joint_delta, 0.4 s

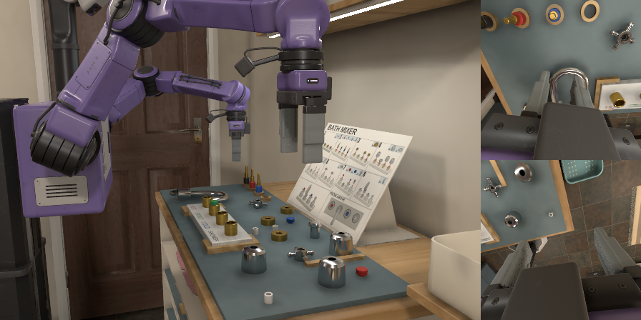R joints 152 1 -46 78 50 -98 -16, 466 -504 291, 0 0 -100, 0 -100 0, 94. L joints 132 45 49 95 -33 -96 55, 526 251 155, -1 0 -100, -19 -98 0, 33. Torso joints 722. Base. Camera 226 -1140 395, 22 96 -17, 98 -22 -1

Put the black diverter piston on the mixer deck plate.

L423532495298486470311500 B500500500
